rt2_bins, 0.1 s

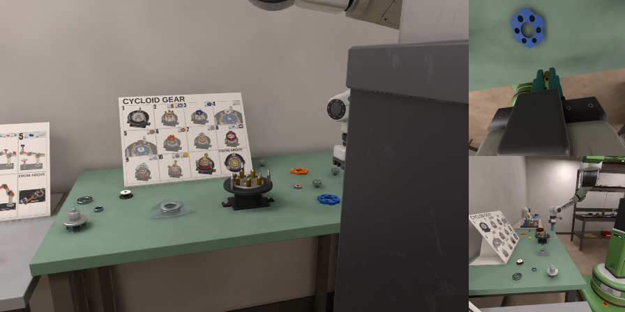R 539 -293 53, 0 0 -100, 0 -100 0, 12. Base. Camera -188 187 389, 94 -22 -28, -24 -97 -1

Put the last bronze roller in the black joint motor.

0 136 141 136 128 128 128 255 128 128 128
